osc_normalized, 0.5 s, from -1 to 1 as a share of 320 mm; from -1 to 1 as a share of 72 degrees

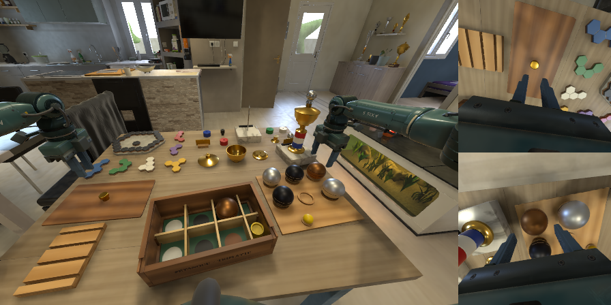R 573 -430 115, 0 0 -100, -99 -12 0, 77. L 550 408 153, 0 1 -100, 100 -2 0, 26. Base. Camera 117 -10 487, 82 -9 -57, -11 -99 0

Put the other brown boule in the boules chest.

[0.004, -0.003, -0.148, 0.000, 0.002, 0.007, -0.54, 0.000, 0.000, 0.000, 0.000, 0.000, 0.000, 0.53, 0.000, 0.000, 0.000]
